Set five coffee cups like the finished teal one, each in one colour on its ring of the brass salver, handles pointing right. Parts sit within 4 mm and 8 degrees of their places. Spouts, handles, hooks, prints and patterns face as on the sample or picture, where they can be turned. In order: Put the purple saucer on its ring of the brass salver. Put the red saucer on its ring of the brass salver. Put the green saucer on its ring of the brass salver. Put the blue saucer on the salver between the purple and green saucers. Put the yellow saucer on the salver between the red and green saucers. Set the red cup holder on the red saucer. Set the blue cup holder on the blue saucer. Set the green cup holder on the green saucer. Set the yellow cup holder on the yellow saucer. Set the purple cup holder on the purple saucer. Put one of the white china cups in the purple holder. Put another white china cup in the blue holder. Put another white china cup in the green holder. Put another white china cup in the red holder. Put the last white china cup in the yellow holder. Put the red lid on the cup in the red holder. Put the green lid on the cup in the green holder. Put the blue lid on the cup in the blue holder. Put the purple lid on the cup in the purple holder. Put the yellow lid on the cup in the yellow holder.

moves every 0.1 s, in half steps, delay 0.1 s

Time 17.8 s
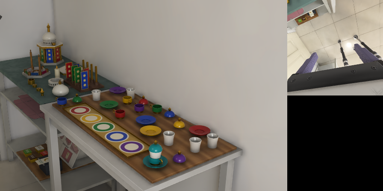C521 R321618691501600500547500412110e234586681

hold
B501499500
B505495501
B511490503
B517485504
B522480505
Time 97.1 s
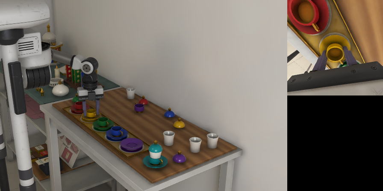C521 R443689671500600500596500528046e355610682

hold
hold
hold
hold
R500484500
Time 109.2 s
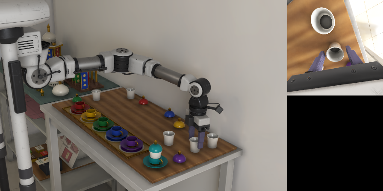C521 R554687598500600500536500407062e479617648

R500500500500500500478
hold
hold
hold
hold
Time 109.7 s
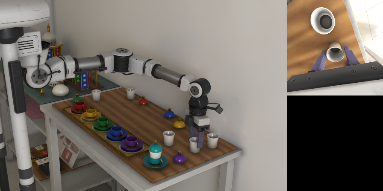C521 R554687598500600500536500407046e479617648

hold
hold
R500500500500500500493
R500500500500500500504
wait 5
R500486500
R497468500
R486444502
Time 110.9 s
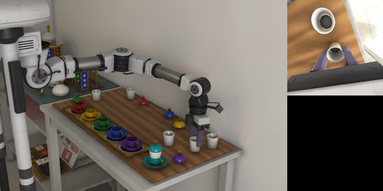C521 R554685598500600500536500407045e479617648

R470430503
R444432506499500502500
R418444507498500506500
R402462507498500509500
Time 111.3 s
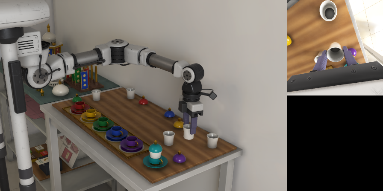C521 R545672599500600499536500407045e475609654

R394478509497500508500
R391492509496500509500
R391500509497500510500
R391504509497500510500
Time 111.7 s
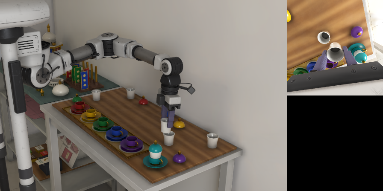C521 R522667601494600497536500407045e464605667

R391508509497500508500
R400518508497500508500
R414526506497500508500
R438528504498500506500
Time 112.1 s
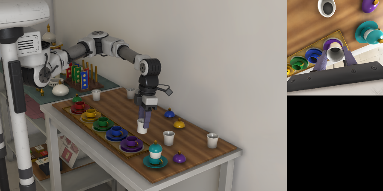C521 R500670603489599496536500407045e453606677

R460524503
R480516500
R494510501
hold
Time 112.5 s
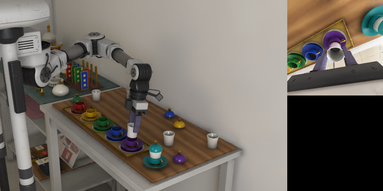C521 R492674603487599495536500407045e448608680

hold
hold
R500504500
R500508500
R500510500
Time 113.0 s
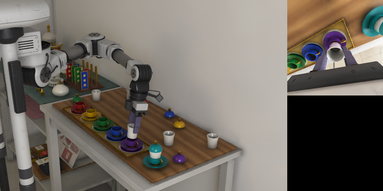C521 R493675603487599495536500407045e448609680

R500512500
R498514499501500496500
R498514499503500492500
R497514500506500489500
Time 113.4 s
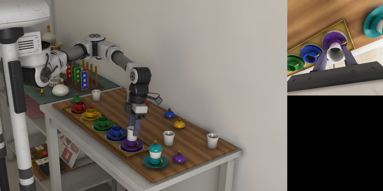C521 R492678603489599496536500407045e448610680

R496514499505500486500
R496514499505500486500
R497512498503500490500
R498510499502500494500
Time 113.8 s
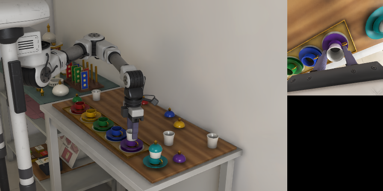C521 R492681603499600500536500407045e447609681

R500508500501500498516
hold
hold
hold
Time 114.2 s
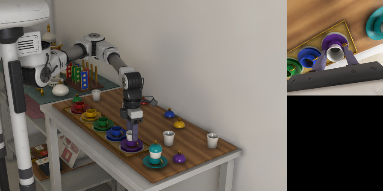C521 R492683603500600500536500407057e447609681

hold
hold
R500484500
R502466501
R510452503500498500500
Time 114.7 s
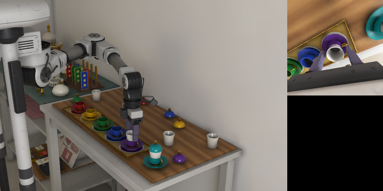C521 R492681603500600500536500407061e447609681

R525448506500496500500
R555460513500490500500
R585476520500482500500
R604490524500478500500
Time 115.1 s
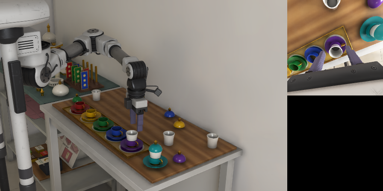C521 R498671604500600500539500408061e448604680

R607502527500476500500
R598520525500478500500
R585534520501482498500
R559538514501490498500
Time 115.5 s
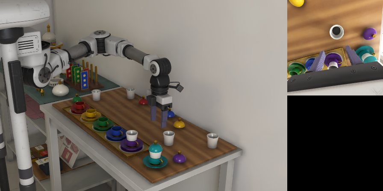C521 R520672610499600500554500416061e456606674

R534534508501494498500
R515520503
hold
hold
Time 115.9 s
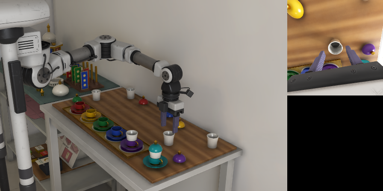C521 R529678612500600500559500419061e461609671

hold
R500516500
R500530500
R501538498
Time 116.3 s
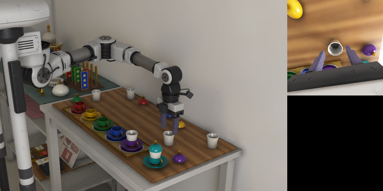C521 R528681612500600500559500419061e461610671

R500534500
R500526500
R500514500
hold
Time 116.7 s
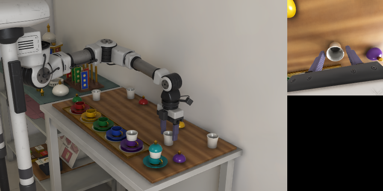C521 R529687612500600500559500419061e461613671

hold
R500500500500500500479
hold
hold
hold
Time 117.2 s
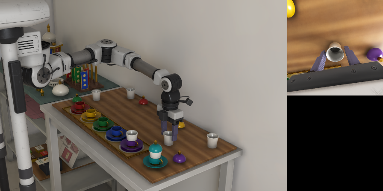C521 R529687612500600500559500419047e461614670

hold
hold
R500500500500500500493
R500500500500500500504
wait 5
R500484500
R496466502e494494505
R481444506e482482514
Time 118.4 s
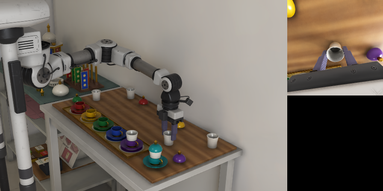C521 R529686612500600500559500419045e461613671

R463434510497500500500e468464523
R437438518498500503500e452464534
R412454525495500506500e434480546
R397476528494500508500e420488551
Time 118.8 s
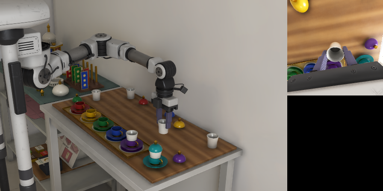C521 R521673614500600499559500419045e454607676

R391490529493500510500
R390498528494500511500
R393504528496500509500
R398510527494500508500
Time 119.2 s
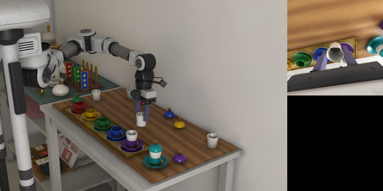C521 R498670620494600495559500419045e436606686

R408514524494500508500
R433516517495500506500
R457516511
R479514505
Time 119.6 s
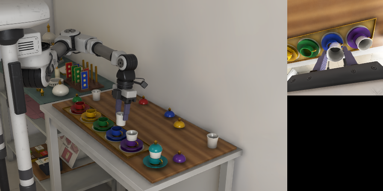C521 R479672625490599491559499419045e419608692

R493510502
hold
hold
hold
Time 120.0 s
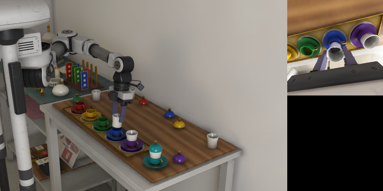C521 R476675626489599491559500419045e416609692

R500504500
R500510500
R500512500
R500514500
R498514499502500497500
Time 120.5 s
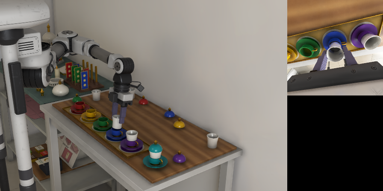C521 R476676626489599491559499419045e416609692

R498512499505500494500
R497514500508500489500
R497516498510500487500
R497514498508500489500
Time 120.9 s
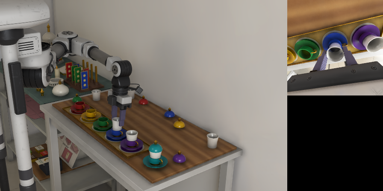C521 R476679626494600495559500419045e416610693

R497512498506500492500
R498510499504500495500
R500506500501500498516
hold
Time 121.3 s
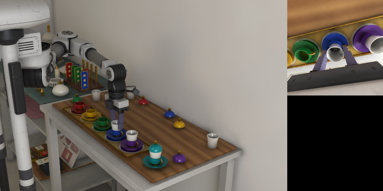C521 R475682625500600500559500419045e416610693

hold
hold
hold
hold
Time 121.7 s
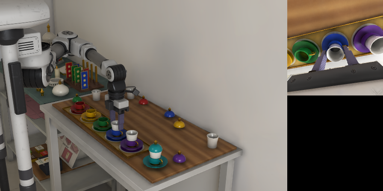C521 R475682625500600500559500419057e416610693

hold
hold
R500484500
R503468500
R508456499
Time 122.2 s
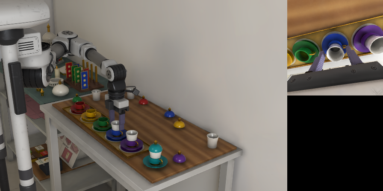C521 R475681625500600500559500419061e415609693

R520454497
R549462491
R579472484
R599482481
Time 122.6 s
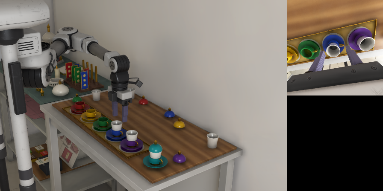C521 R481672625500600499559500419061e419605691

R607488480
R611492480501500498500
R613496479
R613500479
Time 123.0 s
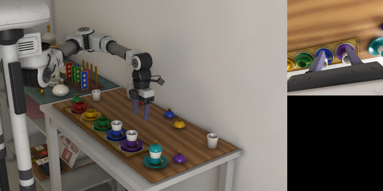C521 R503669620500600500559500419061e439604684

R610500479
R610500479
R611502480
R613506479
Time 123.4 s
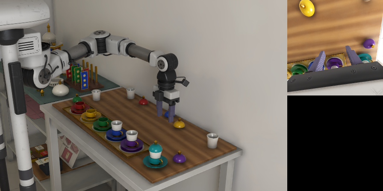C521 R527668615500600500559500419061e457605673

R613510479
R611516480
R609522481
R602530483
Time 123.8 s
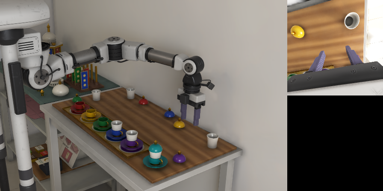C521 R551670611499600499559500419061e473609656

R588536485
R564534490
R541526495
R520514500
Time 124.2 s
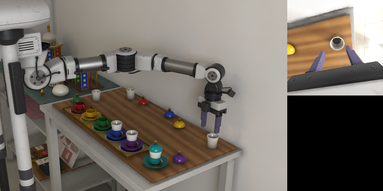C521 R570677607499600499559500419061e484614637

hold
hold
hold
R500516500
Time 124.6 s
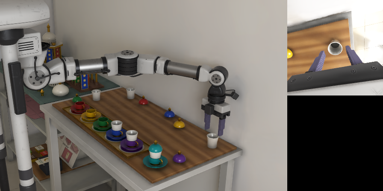C521 R572678607500600500559500419061e486616633

R500532500
R500540500
R500536500
R500524500
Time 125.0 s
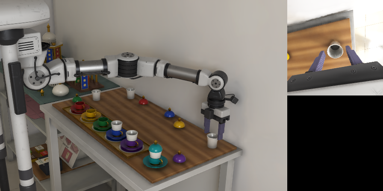C521 R572684607500600500559500419061e486618633

R500514500
hold
hold
R500498500500500500479
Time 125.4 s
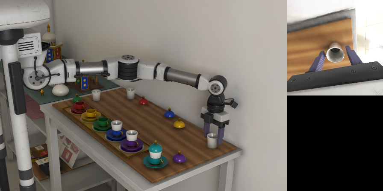C521 R572688607500600500559500419061e486620633

hold
R500500500
hold
hold
hold
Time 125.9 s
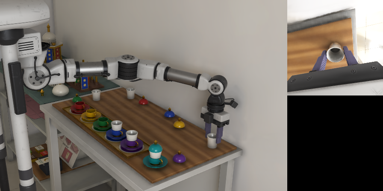C521 R572687607500600500559500419046e486620633

hold
R500500500500500500493
hold
R500500500500500500504
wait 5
R497484500
R493464502
R476444509
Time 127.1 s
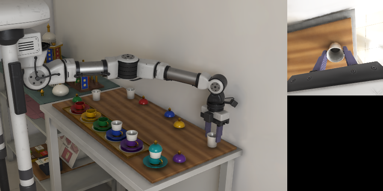C521 R572685607500600500559500419046e485620633

R454436518
R427440528499500502500
R407456535496500505500
R396472540
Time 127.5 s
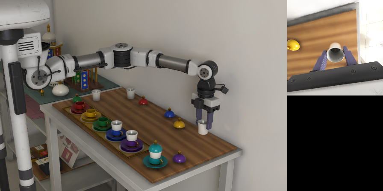C521 R560673611500600500559500419046e479612647

R393482540498500506500
R390490541498500506500
R390496541496500505500
R390498541496500505500
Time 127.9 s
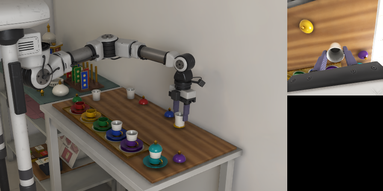C521 R537669620498600498559500419046e464607667

R391500539496500505500
R391502539496500505500
R391500539498500506500
R390500541498500506500
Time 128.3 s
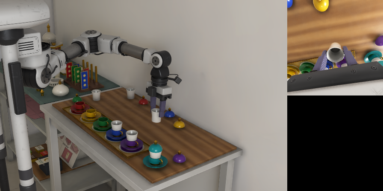C521 R514669629495600496559500419046e445606682

R390500541496500505500
R393502540496500505500e394510536
R393502540496500505500
R391504539496500505500
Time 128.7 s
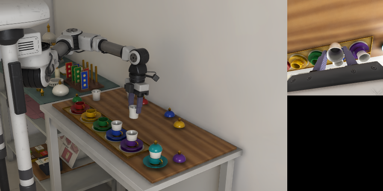C521 R490669638492600494559500419046e422606691

R391508539496500505500
R398512537496500505500
R411516533
R432518524499500504500
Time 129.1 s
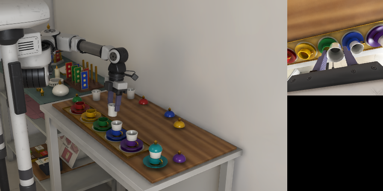C521 R468671646490599492559499419046e397608694

R457516515
R480512507
R495510504500500500500
hold
